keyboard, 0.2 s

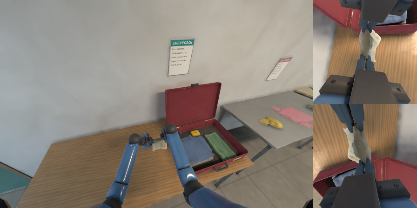R 66 738 500, -11 93 35, -29 -37 88, 8. L -32 741 467, 45 78 43, 22 37 -90, 8. Base. Head 0 38. Camera 996, 0 61 79, 100 0 0

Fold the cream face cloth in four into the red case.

R> x3 L> x3 B 14 -34 -0.1
